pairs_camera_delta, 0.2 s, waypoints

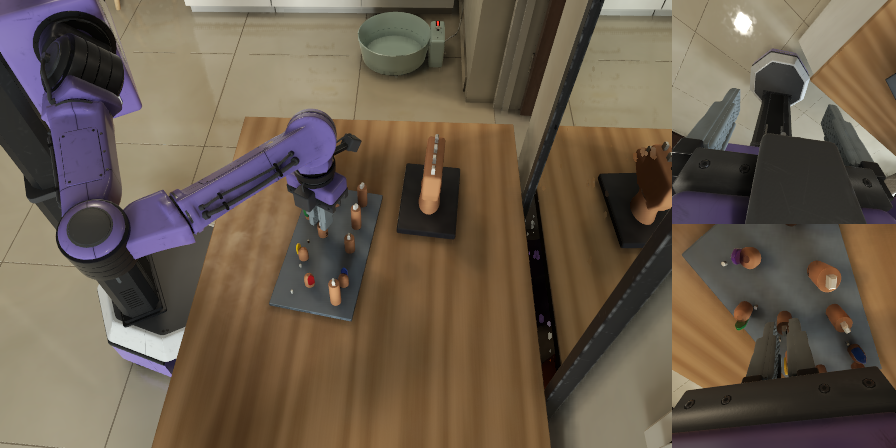R -27 -10 1025, 6 59 81, 83 42 -37, 13. L -186 -582 1065, 6 59 81, 40 73 -56, 94. Base. Camera 1716, -6 -59 -81

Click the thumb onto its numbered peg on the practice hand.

R: position x=+0 y=+2 z=+3 rotation rx=+0.0 ry=+0.1 rz=+0.1 | L: position x=+0 y=+0 z=+0 | base forward=+0 left=+0 turn_left=+0.0
